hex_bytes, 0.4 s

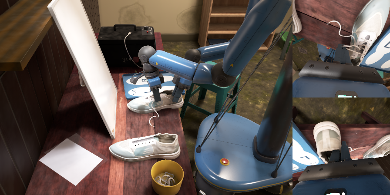R 149 767 1018, -34 89 -30, 34 -19 -92, 9. L 59 718 957, 22 97 -7, -19 11 98, 1. Base. Camera 825, 1 60 80, 100 -1 0

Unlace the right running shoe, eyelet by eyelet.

800800800800800800FFF8007F881480F7E580ACB7800800800
